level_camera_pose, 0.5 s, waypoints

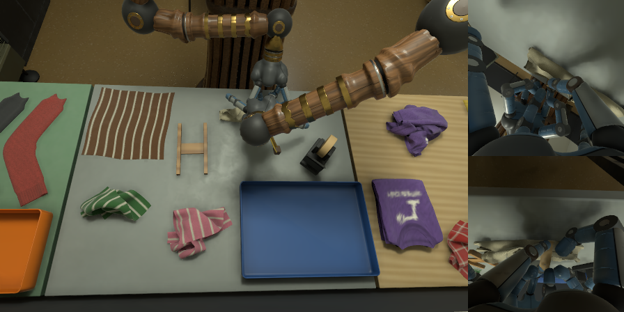R 166 782 512, -1 89 -45, 73 -30 -61, 14, tips 0 1 178, 34 0 132, 0 34 132, -34 0 132. L 168 741 475, 27 71 66, -26 71 -66, 13, tips 0 19 180, 142 0 161, 0 -13 180, -143 0 160. Base. Camera 800, 6 93 37, 100 -7 0
R541695378499589455573470439014t500500500i500500500m500500500r500500500 L542685369527571566474571434013t500500500i500500500m500500500r500500500 B500500500

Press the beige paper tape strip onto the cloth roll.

R541696378499589455573470439017t500497502r501499500 L540681365527571565474571434015t500498497i505500496m500496499r497500497 B500499500
